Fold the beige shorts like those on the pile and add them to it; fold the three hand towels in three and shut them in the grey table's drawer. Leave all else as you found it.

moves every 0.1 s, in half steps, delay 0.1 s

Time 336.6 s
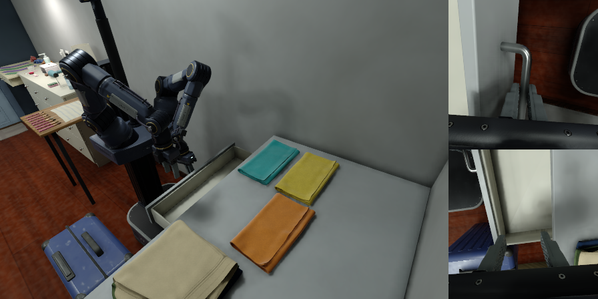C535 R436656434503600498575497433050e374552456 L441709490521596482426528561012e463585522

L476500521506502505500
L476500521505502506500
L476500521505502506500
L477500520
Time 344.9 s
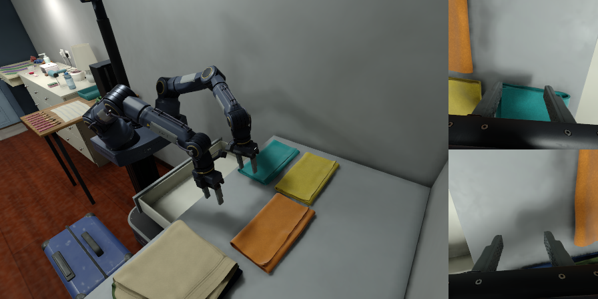C535 R480669404513599489574483435060e407581441 L515669443513598488426517565061e481595522

B552486497
B554486497
B550487497
B541489498
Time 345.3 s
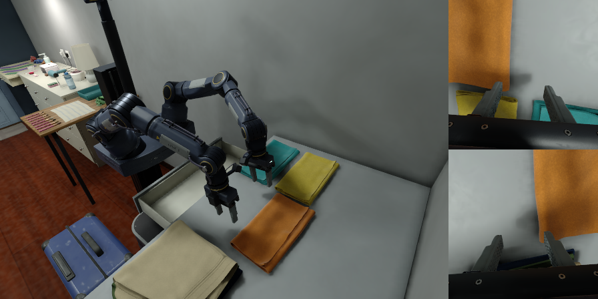C535 R491669386513599489573483434060e416581426 L526669425513598488427517566061e492595507

B531491499
B518495499
hold
hold
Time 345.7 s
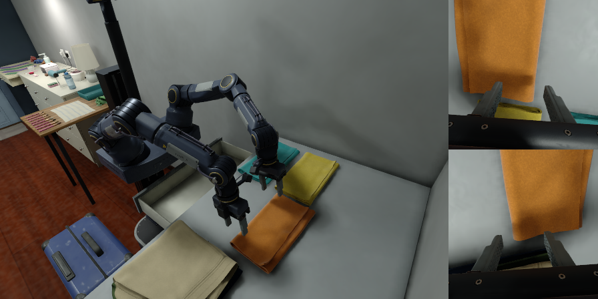C535 R497669375513599489573483434060e423580414 L532669415513599489427517566061e500594495

hold
hold
hold
hold
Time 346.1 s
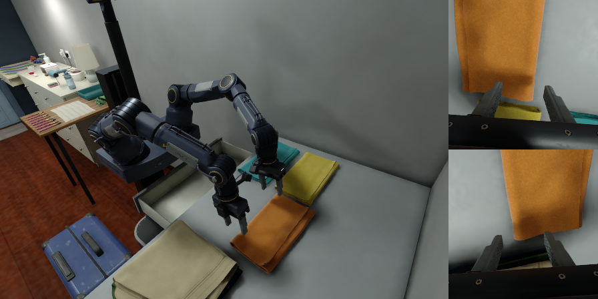C535 R497669376513599489573483434060e424580414 L532669415513598488427517566061e500594495

hold
R504508502 L502508506
R510520503501498502500 L508520507501498502500
R514530505 L510530507
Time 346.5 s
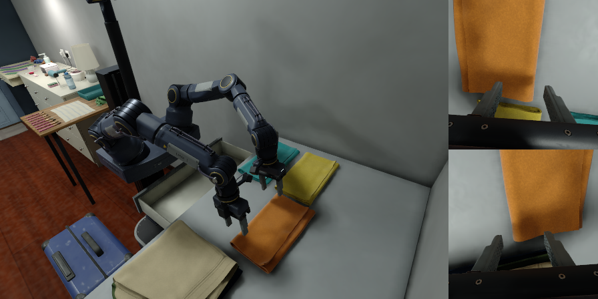C535 R498670376513599489573483434060e424581414 L532670416513598488427517566061e500595495

R514532505501496502500 L509532506501496502500
R512534503501496502500 L508534507501496502500
R510536503502496503500 L508538507502496503500
R508538504 L506538505
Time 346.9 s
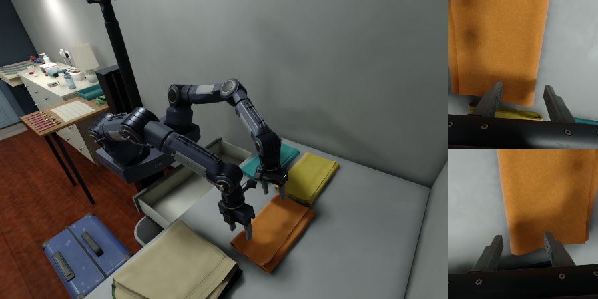C535 R501678377511599491576486436060e429590414 L535678417511599490425515564061e501601493

R507536502501500502500 L504536505502498503500
R503532500501500502500 L502530503
R500526500 L501526502501500502500
R498514501 L500514503
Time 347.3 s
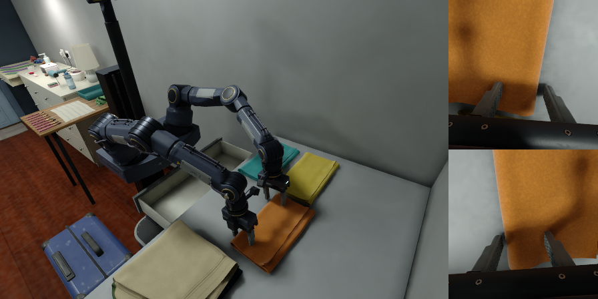C535 R502685377509599492576488436060e431596414 L536685417509599492424513564061e500605492

R500504503500500500500
hold
hold
R498502501500500500494 L500500500502500499494
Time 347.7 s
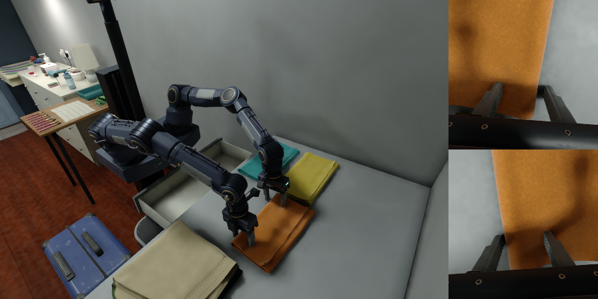C535 R502686377510599492576487436060e432597414 L536686417509599492424513564061e500607491

R500500500
R503500498 L502500499501500502494
R505502496 L503502498501500502494
R505502496 L506502495
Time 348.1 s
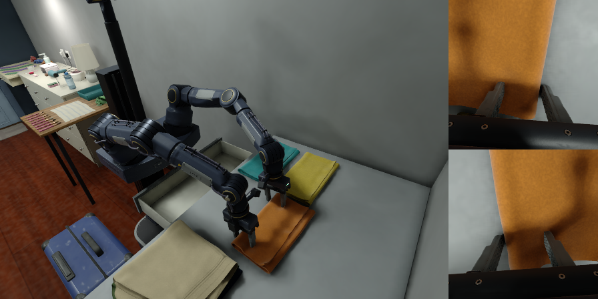C535 R504686376510599492576487436054e432599414 L537686416509599492424512564049e499608490

R503502498501500502494 L505500496500500500494
R506502495 L505500496
R505502496500500500494 L505502496500500500494
R506502495 L506502495
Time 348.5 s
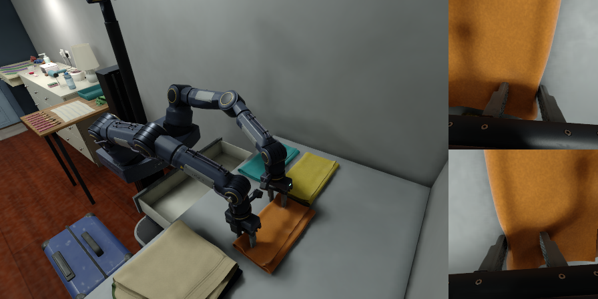C535 R505686375510599492576487436042e433601414 L538686415510599492424513564038e498610489

R505502496501500502494 L505502496500500500494
R503502498 L505502496
R500502500500500500494 L502502499500500500494
hold
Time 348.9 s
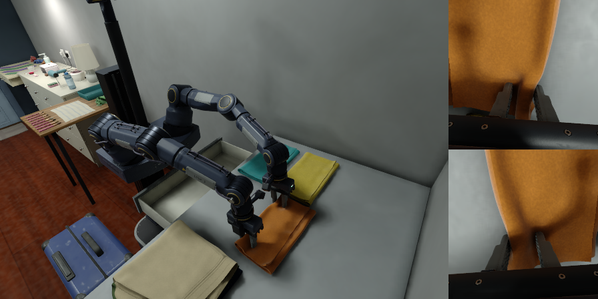C535 R506686373510599492576487436030e434605414 L540686414510599492424513564026e497612486

R497504502501500502494 L497502502500500500494
hold
R495504504501500502494 L497504502501500502494
hold
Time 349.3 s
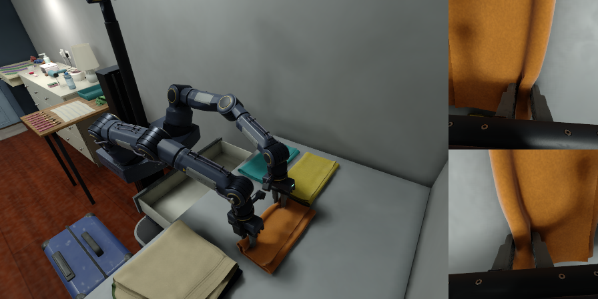C535 R507686373510599492576487436020e435605414 L540685414509599492424512564017e496613486

R495504504500498500494 L497504502502500499494
hold
R495504504500500503494 L498504504500500500495
hold
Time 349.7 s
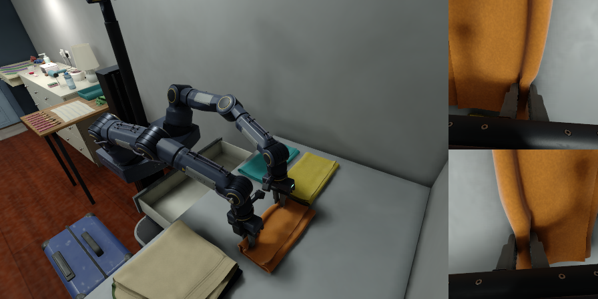C535 R507685373511599492576487436015e434605414 L540685413510599492424513564013e496613485

hold
hold
R494504502501500502494 L498504504500500500496
hold
L500506503
